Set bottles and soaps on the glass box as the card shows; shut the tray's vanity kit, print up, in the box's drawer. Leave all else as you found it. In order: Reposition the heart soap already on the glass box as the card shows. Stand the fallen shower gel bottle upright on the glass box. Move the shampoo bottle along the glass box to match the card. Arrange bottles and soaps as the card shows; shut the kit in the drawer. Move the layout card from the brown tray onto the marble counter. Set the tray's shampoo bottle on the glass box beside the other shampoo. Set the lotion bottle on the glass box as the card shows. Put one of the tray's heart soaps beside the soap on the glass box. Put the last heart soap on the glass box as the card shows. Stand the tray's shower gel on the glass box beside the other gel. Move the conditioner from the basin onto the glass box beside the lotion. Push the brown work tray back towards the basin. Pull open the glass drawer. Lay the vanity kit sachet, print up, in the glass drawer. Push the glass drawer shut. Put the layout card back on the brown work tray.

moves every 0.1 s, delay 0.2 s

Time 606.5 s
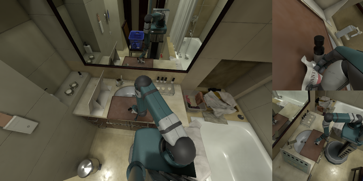C555 R499740348513598513436498577037t515520624i520568625m504577625e509600330 E508555

Ri501499501
hold
hold
hold
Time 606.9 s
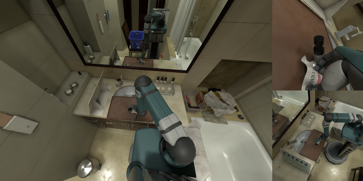C555 R499740348513598513436498577037t515520624i520568625m504577625e509600330 E508555

hold
hold
hold
hold
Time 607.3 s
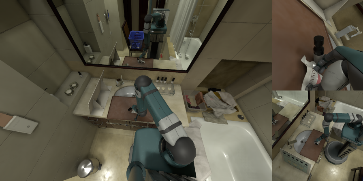C555 R499740348513598514436498577037t515520624i520568625m504577625e509600330 E508555

hold
hold
hold
hold
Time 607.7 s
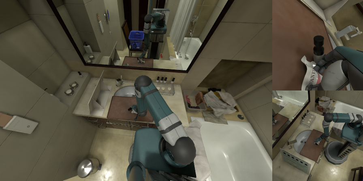C555 R498740348513598514436498577037t515520624i520568625m504577625e509600330 E508555

hold
hold
hold
hold
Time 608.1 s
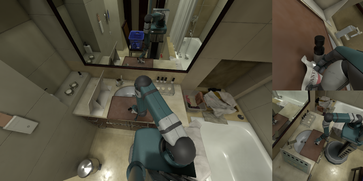C555 R498740348513598514436498577037t515520624i520568625m504577625e509600330 E508555

hold
Ri501500500
R505512497499500499500t500492501i501509502m500506501
R506511496501500499500t500494501i501509501m500503501
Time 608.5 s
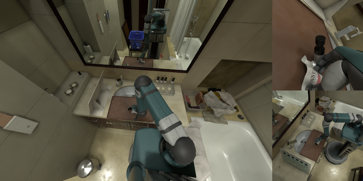C555 R499740348513598514436498577037t515520624i520568625m504577625e509600330 E508555

R506511495502499500500t500480500i501524500m500515500
R505510496503499500500t500489501i501512500m500501500
R504509496503500501500t500473501i501524499m500511500
R504509495503500501500t500466500i501519498m500509500
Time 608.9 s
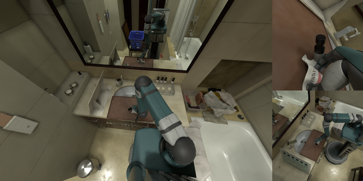C555 R500740348512598517436495576047t516523623i521583626m504587625e509602330 E508555

R504509495503500501500t500461498i500520497m500511499
Rt499457496i500513498m501507499
Rt498454493
Rt499453491
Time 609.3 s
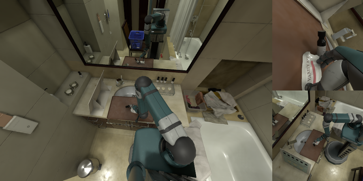C555 R500739348511597520436491576064t517519625i522599624m504598625e510602330 E508555

Rt499452489i499506499m501500500
Rt500452487m500498500
Rt500463491i500503500
Rt501499501i500486499m499485500
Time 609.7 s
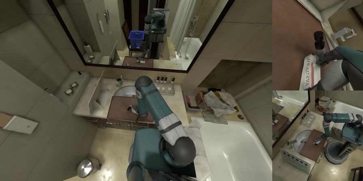C555 R501739348512597520436492576073t515507626i521592626m505598625e510602330 E508555

Rt501519501i500480497m500482499
hold
Rt502516499i500490498m500490499
Rt502510498i500498499m500495500
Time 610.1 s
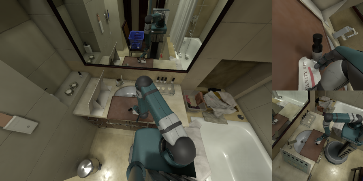C555 R502739347513598518436494577053t513508627i520572625m504581624e510602331 E508555

Rt502504499i500502501m500498501
R495511501t502502499m500499501
Rt502505499i501500500m500497500
Rt502505500i501499500m500497500
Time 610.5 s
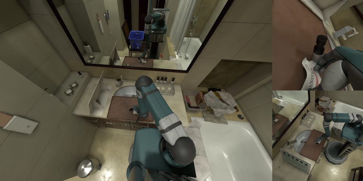C555 R502739347513598518436494577052t513507625i520572625m504577625e510602331 E508555

Rt502505500m500497500
Rm500498500
Rt502504500
hold
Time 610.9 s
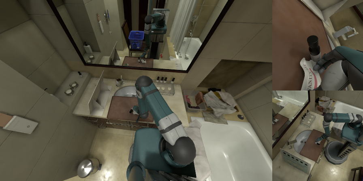C555 R502740347513598518436494577051t513506624i521570625m504574625e510602331 E508555

hold
Rm500499501
Rt502504501
hold
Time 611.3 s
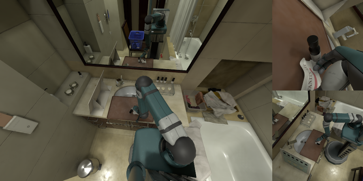C555 R502740347513598518436494577051t513506624i521570625m504573625e510602331 E508555

hold
hold
hold
hold
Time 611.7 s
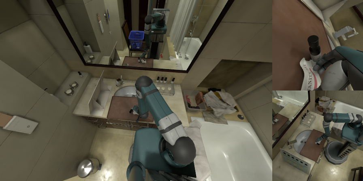C555 R502740347513598518436494577050t513505624i521570625m504572625e510602331 E508555

hold
hold
hold
hold
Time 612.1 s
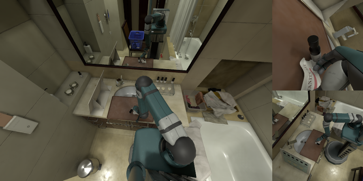C555 R502740347513598518436494577050t513505624i521570625m504572625e510602331 E508555

hold
hold
hold
hold
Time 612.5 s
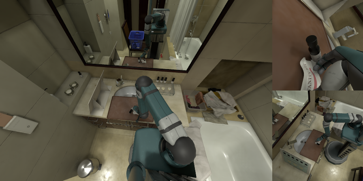C555 R502740347513598518436494577050t513505624i521570625m504572625e510602331 E508555

hold
hold
hold
hold
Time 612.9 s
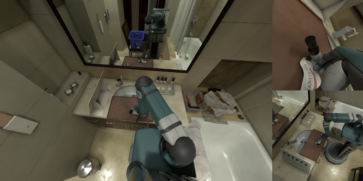C555 R502740347513598518436494577050t513505624i521570625m504572625e510602331 E508555

hold
hold
hold
hold
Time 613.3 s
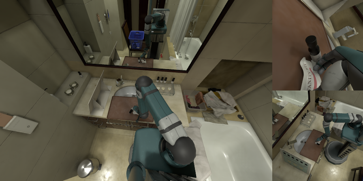C555 R502740347513598518436494577050t513505624i521570625m504572625e510602331 E508555

hold
hold
hold
hold
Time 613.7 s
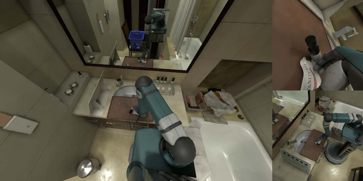C555 R502740347513598518436494577050t513505624i521570625m504572625e510602331 E508555

hold
hold
hold
hold
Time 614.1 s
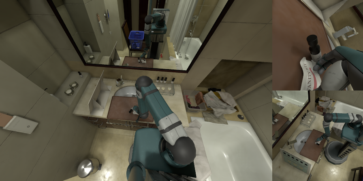C555 R502740347513598518436494577050t513505624i521570625m504572625e510602331 E508555

hold
Rt502503501i500501501m500501500
R495509500503498501500t502499501i500510502m500509501
R494509500503497501500t502501501i500514501m500512500
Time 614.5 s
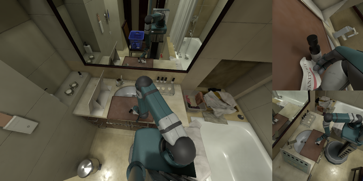C555 R502740347513598518436494577051t513505624i521570625m504572625e510602331 E508555

R494509500504497501500t502489500i500529500m500523500
R495509500503497501500t503501500i500513499m500511499
R494509500503497501500t503489500i500522498m500521499
R494510500503497501500i500521496m500510499
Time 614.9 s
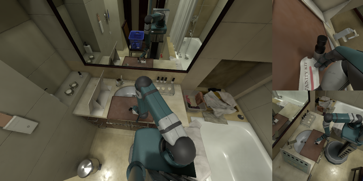C555 R501739347514597520433494574071t513503625i521586627m504592626e510602330 E508555

R494509500503497501500t503483498i501528494m500512500
R494510499503498501500t503481495i502525492
R495510498t503481494i503519492m500503500
R498509496502499501500t504483494i501502499
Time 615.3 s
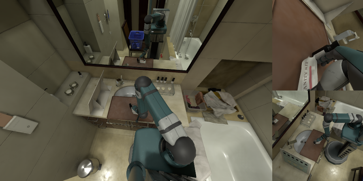C555 R500739348514597522432493573096t514496625i521610622m504604625e509602330 E508555

Rt506485494i500494503
Rt504488495i500492503
Rt509492496
R498505496t509497499
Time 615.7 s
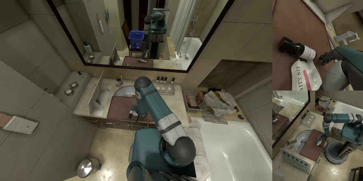C555 R499741347514596523431493572096t511481619i521606624m504605625e509603329 E508555

Rt511500500
Rt508504502
Rt510506503
Rt507508503
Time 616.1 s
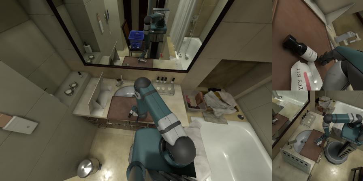C555 R499741347514596523430493571096t512479618i521605624m504605625e508604329 E508555

Rt503510503
Rt504511504
R500500501500500500500t507511504
R498497501501500501500t508512504
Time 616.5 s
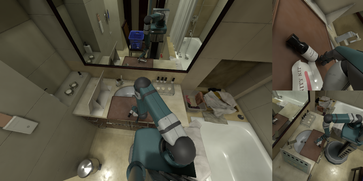C555 R499741347514596522430494572096t512484620i521605624m504605625e508604330 E508555

R497495500t507511503
R497489499502500502500t505510502
R498484499t500509503m500496500
R500481498t497516501i500492501m500488500
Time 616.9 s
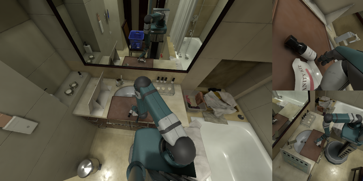C555 R499737347514596523430493571093t520497624i521605624m504605625e508601329 E508555

R502480496t496511500m500488500
R505480493t497505499i500489501m500488500
R507479490500501501500t498504499i500487500m500488500
R507482489t499510499i500488500m500488500
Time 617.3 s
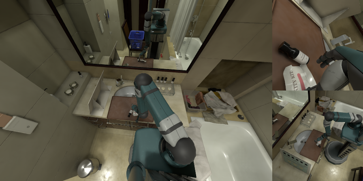C555 R500729345513596523430492571071t516508625i521596625m504593625e509593327 E508555

R506486491500500500500i500488500m500488500
R504492495t500508500i500488500m500489500
Rt500502500i500490500m500495500
Rt500502500i500495500m500496500
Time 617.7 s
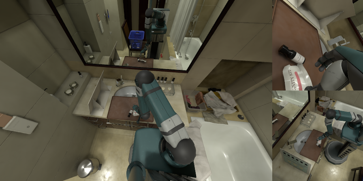C555 R502723341513596524431492572047t515517624i521581625m504578625e510587326 E508555

R500500500t500501500m500499500
Rt501509498i500495499m500496499
Rt500499500i500499500m499500500
Rt500499500m499500500
